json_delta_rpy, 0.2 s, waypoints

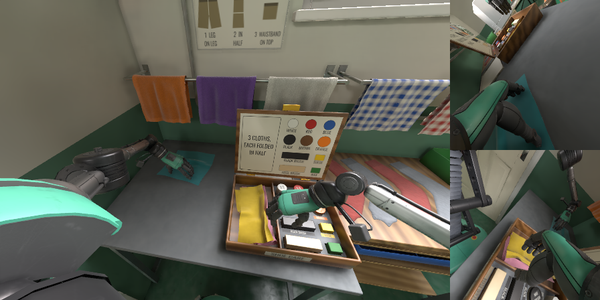R 380 -20 125, 0 1 -100, -28 96 1, 44, tips 15 17 125, 21 77 125, 4 77 125, -13 77 122, -27 79 109. L 478 495 14, 16 -1 -99, -12 99 -3, 96, tips 15 13 123, 21 -106 124, 4 -106 125, -13 -107 122, -28 -101 104. Base. Head 26 35. Camera 102 38 593, 70 36 -62, 44 -90 -2

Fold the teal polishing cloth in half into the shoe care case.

{"right": {"position": {"x": 0.0, "y": 0.1, "z": 0.0}, "thumb": {"thumb_x": 0.1, "thumb_y": -0.2, "thumb_z": 0.0}, "index": {"index_x": 0.0, "index_y": 0.1, "index_z": 0.0}, "middle": {"middle_x": 0.0, "middle_y": 0.1, "middle_z": 0.0}, "ring": {"ring_x": 0.0, "ring_y": 0.1, "ring_z": 0.0}, "little": {"little_x": 0.1, "little_y": 0.2, "little_z": 0.0}}, "left": {"position": {"x": 0.1, "y": 0.2, "z": -3.4}, "rotation": {"roll": 0.1, "pitch": 0.0, "yaw": 0.0}, "thumb": {"thumb_x": -0.1, "thumb_y": -0.2, "thumb_z": 0.6}, "index": {"index_x": 0.0, "index_y": 0.1, "index_z": 0.2}, "middle": {"middle_x": 0.0, "middle_y": 0.4, "middle_z": -0.1}, "ring": {"ring_x": -0.1, "ring_y": 0.0, "ring_z": 0.0}, "little": {"little_x": -0.5, "little_y": -2.6, "little_z": -1.6}}, "base": {"forward": 0.0, "left": 0.2, "turn_left": 0.0}}
